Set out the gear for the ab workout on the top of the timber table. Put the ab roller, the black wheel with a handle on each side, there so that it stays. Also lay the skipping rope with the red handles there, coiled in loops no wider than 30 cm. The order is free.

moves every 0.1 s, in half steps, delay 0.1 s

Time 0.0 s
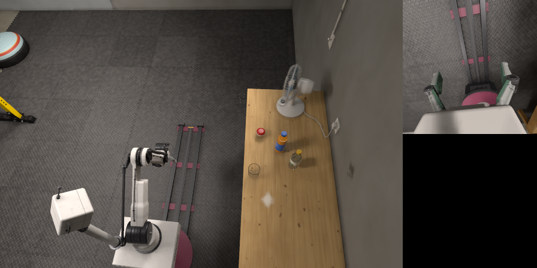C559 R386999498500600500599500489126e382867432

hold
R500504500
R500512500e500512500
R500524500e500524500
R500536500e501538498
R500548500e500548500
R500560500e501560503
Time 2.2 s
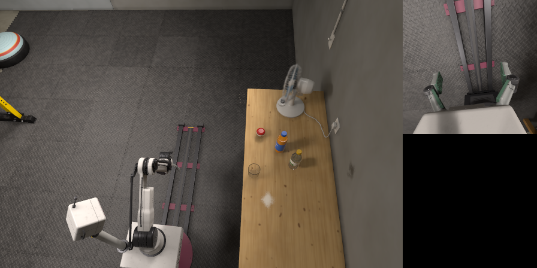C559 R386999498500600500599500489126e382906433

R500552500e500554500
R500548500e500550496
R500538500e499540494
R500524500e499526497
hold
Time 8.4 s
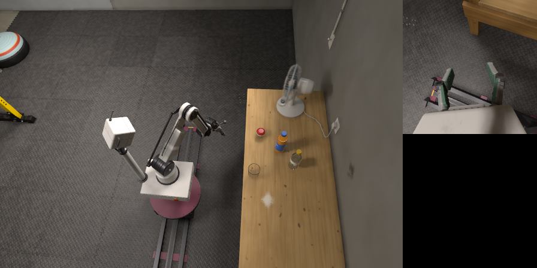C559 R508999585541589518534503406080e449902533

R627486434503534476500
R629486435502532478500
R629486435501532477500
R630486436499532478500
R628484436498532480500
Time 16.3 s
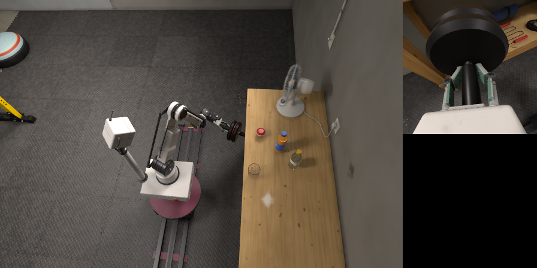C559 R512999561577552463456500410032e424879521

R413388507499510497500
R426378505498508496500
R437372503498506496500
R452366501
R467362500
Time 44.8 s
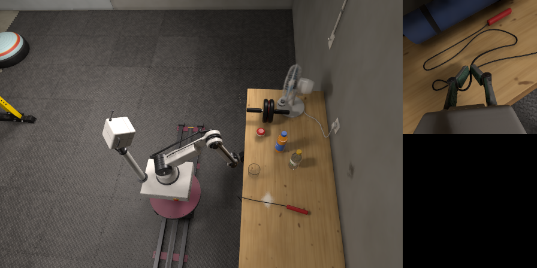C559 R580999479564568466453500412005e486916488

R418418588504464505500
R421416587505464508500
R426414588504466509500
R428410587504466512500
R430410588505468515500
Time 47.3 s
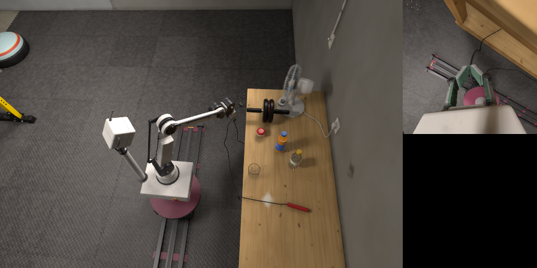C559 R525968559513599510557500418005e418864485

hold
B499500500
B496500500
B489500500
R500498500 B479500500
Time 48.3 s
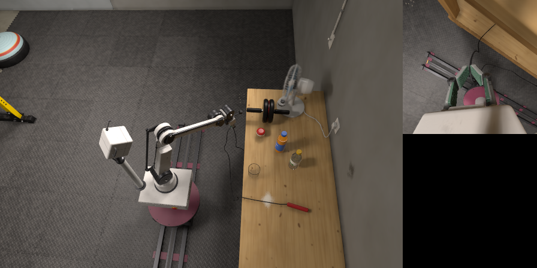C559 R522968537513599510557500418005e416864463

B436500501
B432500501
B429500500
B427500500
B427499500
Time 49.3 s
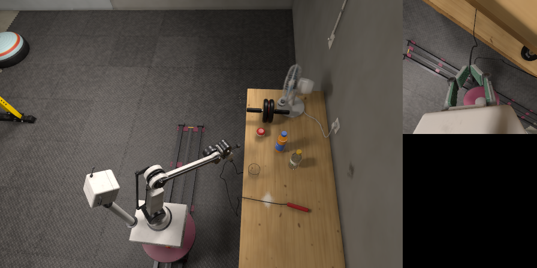C559 R514968466513599510557501418005e408864392

B446500500
B453500500
B461500500
B469499500
B477500500
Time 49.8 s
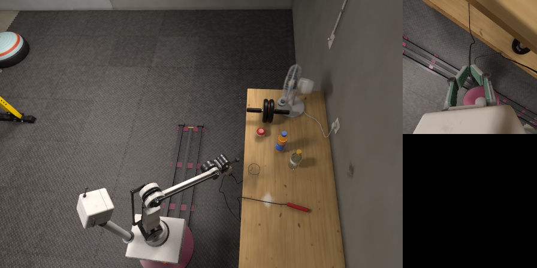C559 R511968442513599510557501418005e405864369

B487500500
R497500501498500499500
hold
hold
hold
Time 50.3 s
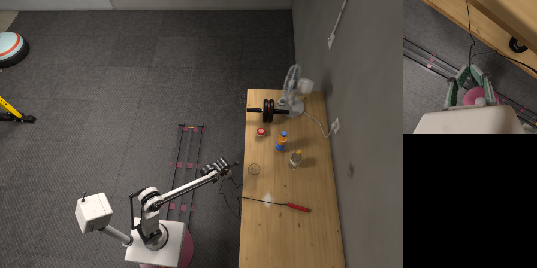C559 R511968439514599509557500418005e405864366

hold
hold
R500498500
R500494500e500494500
R500486500e500486500
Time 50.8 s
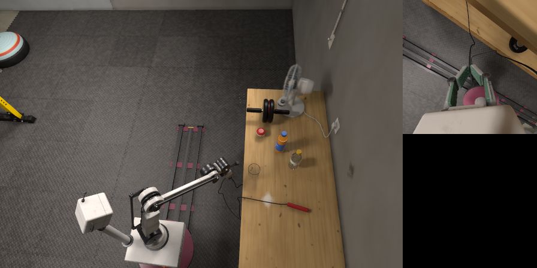C559 R511968439514599509557500418005e405864365

R500478500e500476500
R500470500e500468500
R500462500e500460500
R500454500e500452500
R500446500e500448500
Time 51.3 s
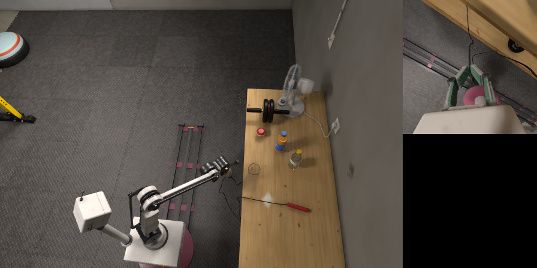C559 R511961439514599509557500418005e405857365

R500438500e497446498
R500434500e495446497
R500436500e497446498
R500444500e498446499
R500450500e500446500
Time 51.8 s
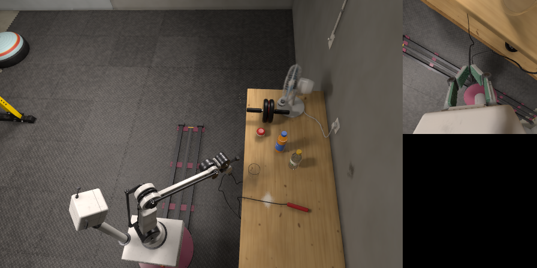C559 R511948439514599509557500418005e404845365

R500446500e500446500
R500448500e500446500
R500446500e500446500
R500446500e500446500
R500448500e500446500
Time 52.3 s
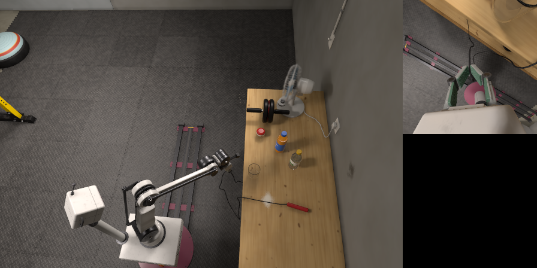C559 R511937439514599509557500418005e404834365

R500446500e500446500
R500448500e500446500
R500444500e500446500
R500446500e500446500
R500444500e498446499
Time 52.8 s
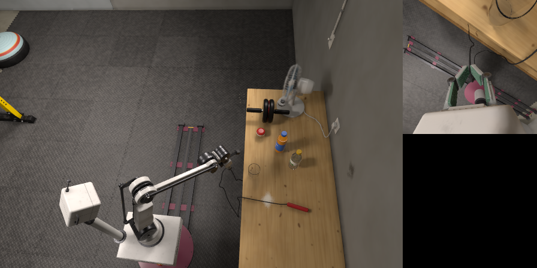C559 R511925439514599509557500418005e404822365

R500446500e500446500
R500446500e500446500
R500448500e500446500
R500446500e500446500
R500446500e500446500
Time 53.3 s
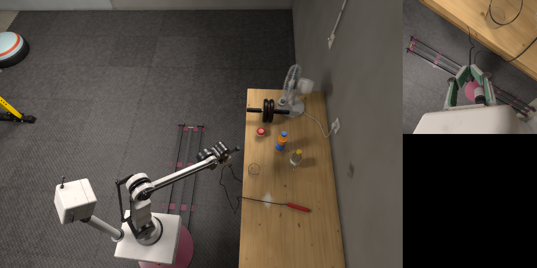C559 R511914439514599509557500418005e404811365

R500448500e500446500
R500446500e500446500
R500448500e500446500
R500446500e500446500
R500446500e500446500
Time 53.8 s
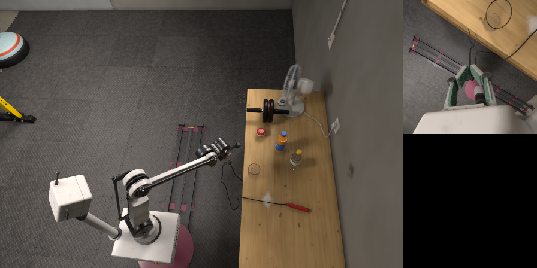C559 R511902439514599509557500418005e404800365

R500444500e498446499
R500444500e498446499
R500446500e500446500
R500448500e500446500
R500448500e500446500
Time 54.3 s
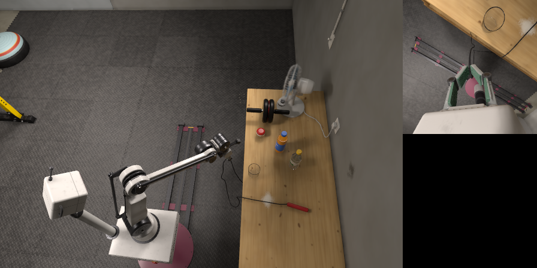C559 R511891439514599509557500418005e404788365

R500446500e500446500
R500446500e500446500
R500446500e500446500
R500446500e500446500
R500446500e500446500
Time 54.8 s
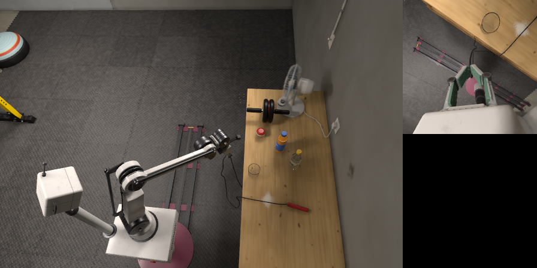C559 R511879439514599509557500418005e404777365

R500448500e500446500
R500452500e502446501
R500460500e503450502
R500468500e503460502
R500478500e502472501
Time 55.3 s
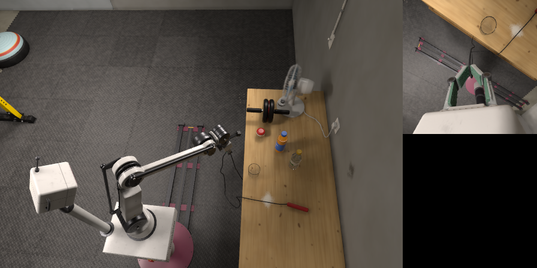C559 R511870439514599509557500418005e405766365

R500486500
hold
hold
hold
hold
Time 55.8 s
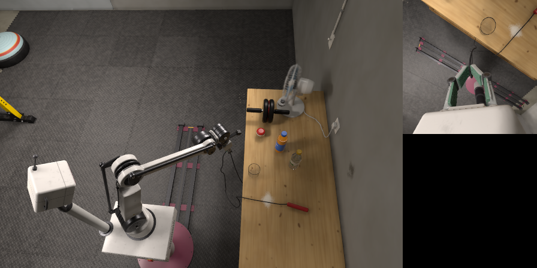C559 R511868439514599509557500418005e405764365

R500490500e498492499
R500476500e498476499
R500458500e498458499
R500442500e498446499
R500434500e497442498
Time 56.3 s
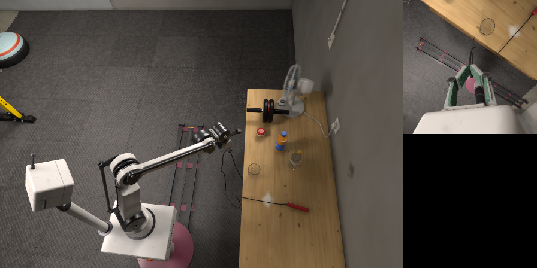C559 R511862439514599509557500418005e405759365

R500434500e497442498
R498440499e498444499
R500454500e502446501
R500472500e503460502
hold
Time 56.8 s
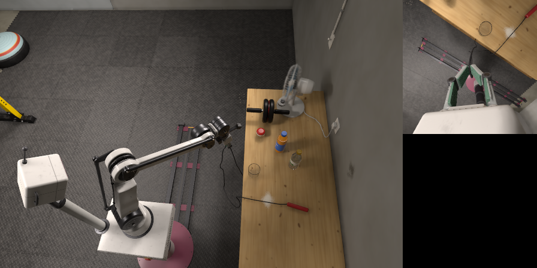C559 R511851439514599509557500418005e405747365

hold
hold
hold
R501478487500502500500
R504454472500504500500
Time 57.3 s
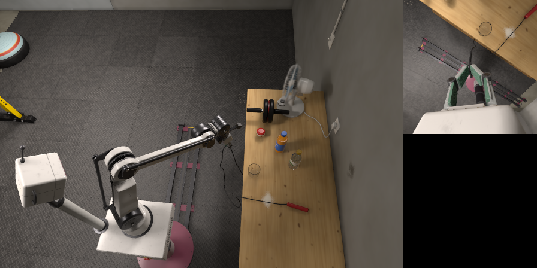C559 R511850439514599509557500418005e405746365

R507424452499508502500
R510406440499510502500
R512392432499512502500
R513386428499512502500
R512380422499514502500
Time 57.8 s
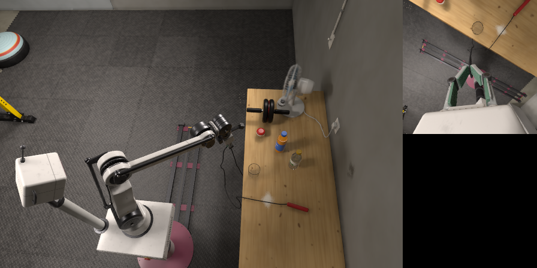C559 R513831427513599508551500414005e397743358

R512380422500514500500
R513380423498514499500
R513380423498514499500
R513380423498514499500
R513380423500514500500
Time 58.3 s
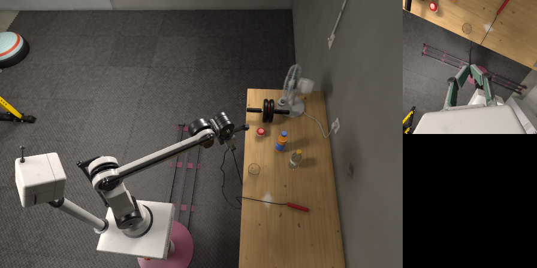C559 R515805410513599506542500409005e391742353

R513380423501514498500
R514380426499514497500
R515378429500514496500
R513376430501514491500
R513374435503514488500
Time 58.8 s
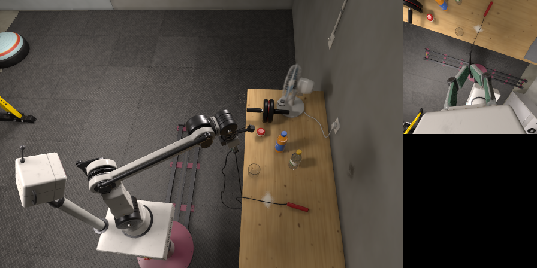C559 R518779395516599506533500406005e390742350

R511372438504512486500
R511368445505512482500
R512366448505510477500
R511364453506510473500
R511362457508508469500
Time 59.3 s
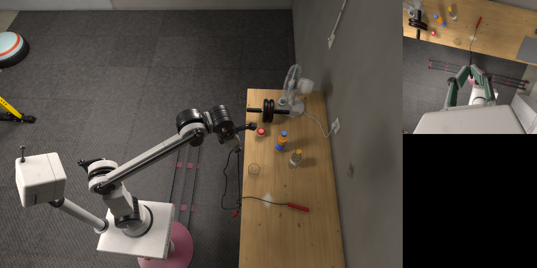C559 R520751383529595507525500403005e391742350

R511362464508508465500
R510360469509506460500
R507358474509506456500
R508356477508504453500
R510358480509504452500
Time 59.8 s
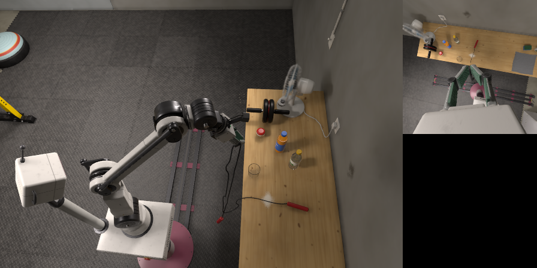C559 R522722376554584511520500402005e392742349

R510360480511504450500
R509366482511504450500
R508368484509504449500
R508374484509504449500
R510378485509504449500
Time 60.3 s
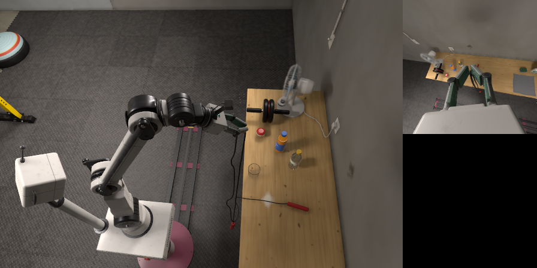C559 R524693372579560514518500402005e394742349

R513382483509504449500
R517386480509504449500
R526388478509506449500
R529392476506506449500
R534394472506506449500
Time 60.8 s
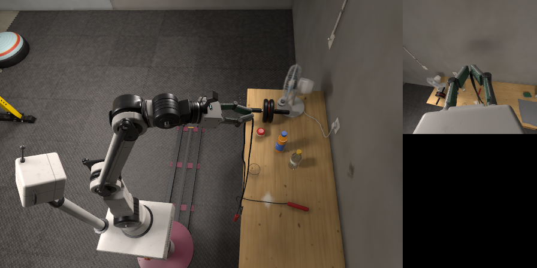C559 R527670368595528514514500401005e393742348

R542400472506506449500
R549404467507506448500
R554410468506508449500
R557416463504508448500
R562424461504508448500
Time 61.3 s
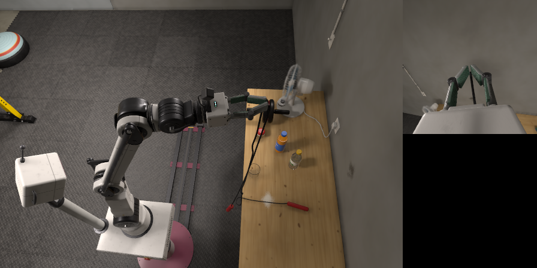C559 R537650361599493509509500400005e398743348

R565430461504508448500
R567436462503508450500
R570442461502508452500
R569450463501506453500
R559458467502506459500
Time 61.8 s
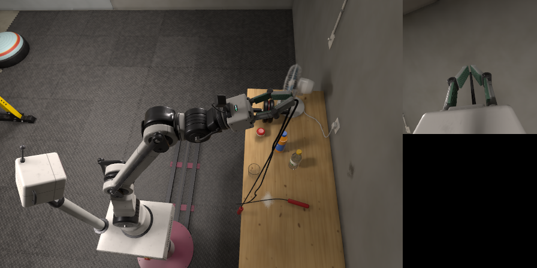C559 R550636353591460504504500400005e408745347

R548468473501504465500
R531480484
R516492494500502488500
hold
hold
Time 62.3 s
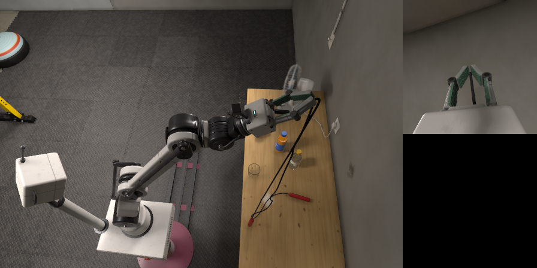C559 R557632349584446502502500400005e418749347

hold
hold
hold
hold
R499498502
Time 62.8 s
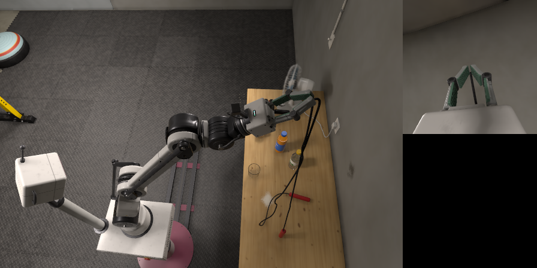C559 R557632350584446502502500400005e418748347

hold
hold
hold
hold
hold
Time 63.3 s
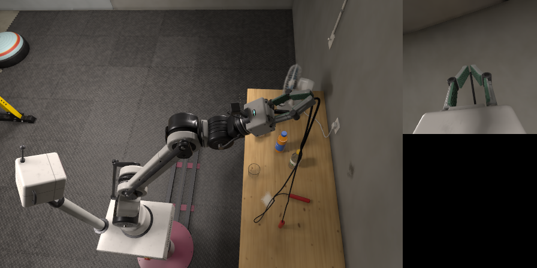C559 R557632350584446502502500400005e418749347

E495501
E475504
E443510
E408516
E382520
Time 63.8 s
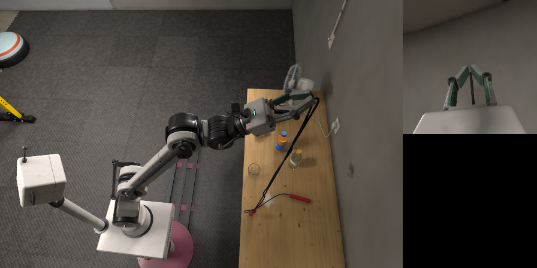C559 R557632350584446502502500400005e418749347

E372522
E380520
E404516
E439510
hold
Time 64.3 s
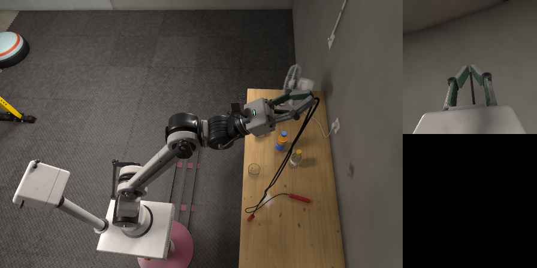C559 R557632350584446502502500400005e418749347

hold
hold
hold
hold
hold
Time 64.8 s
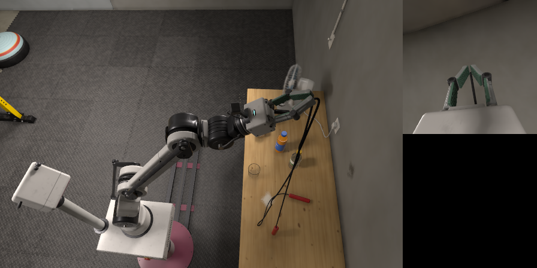C559 R557632350584446502502500400005e418749347

hold
hold
hold
hold
hold
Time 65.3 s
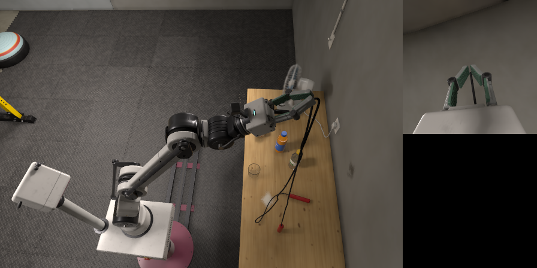C559 R557632350584446502502500400005e418749347

hold
hold
hold
hold
hold
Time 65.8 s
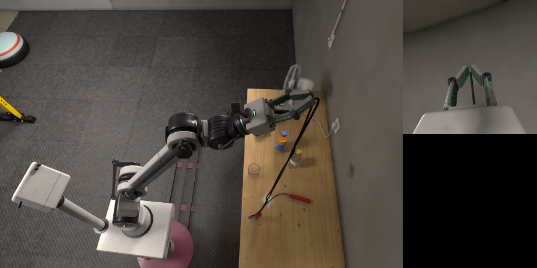C559 R557632350584446502502500400005e418749347

hold
hold
hold
hold
hold
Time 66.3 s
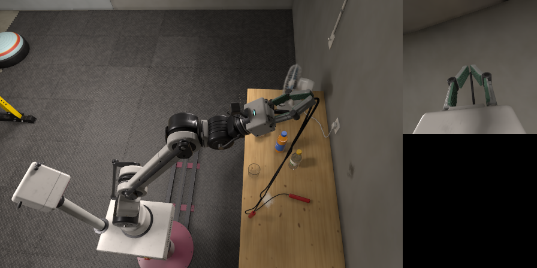C559 R557632350584446502502500400005e418749347

hold
hold
hold
hold
hold
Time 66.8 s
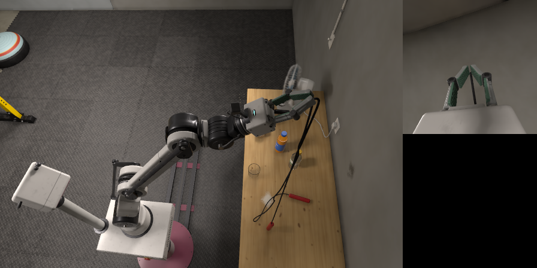C559 R557632350584446502502500400005e418749347

hold
hold
hold
hold
hold
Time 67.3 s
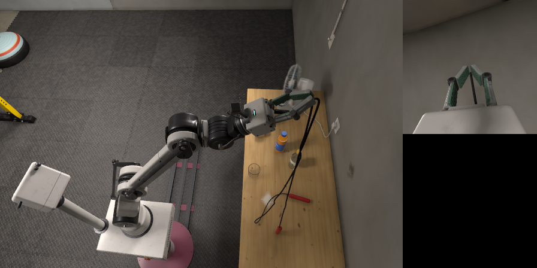C559 R557632350584446502502500400005e418749347

hold
hold
hold
hold
hold
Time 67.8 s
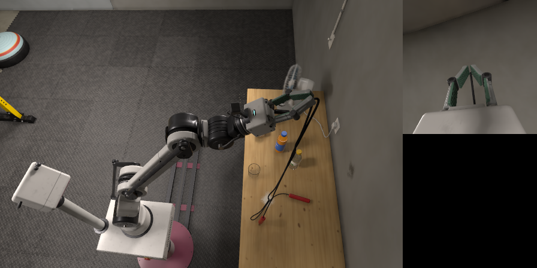C559 R557632350584446502502500400005e418749347

hold
hold
hold
hold
hold
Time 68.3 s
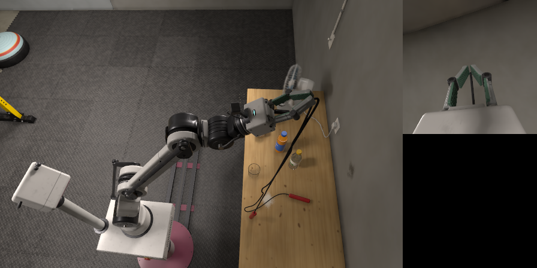C559 R557632350584446502502500400005e418749347

hold
hold
hold
R500520500499500504500
R502544500500500510500
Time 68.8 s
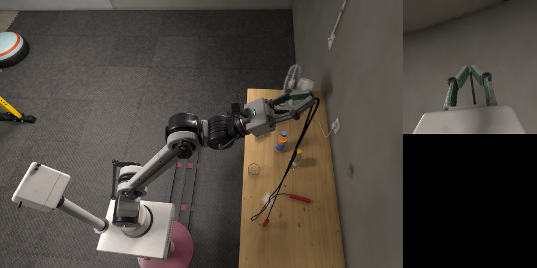C559 R557633350584446502502500400005e417748347

R500578498500500518500
R498602499500500527500
R502624500499500531500
R504632501499500533500
R512634499500500535500
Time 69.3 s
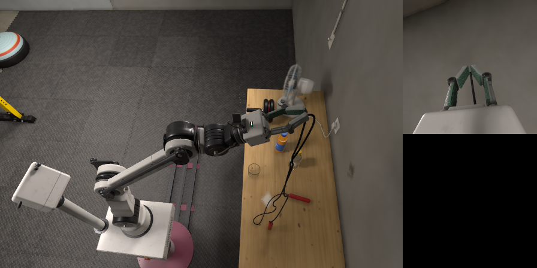C559 R557654350592460502502500400005e394742346

R524632497500500537500
R544626494500500537500
R563616490500502535500
R581606487499502533500
R593598487499502531500
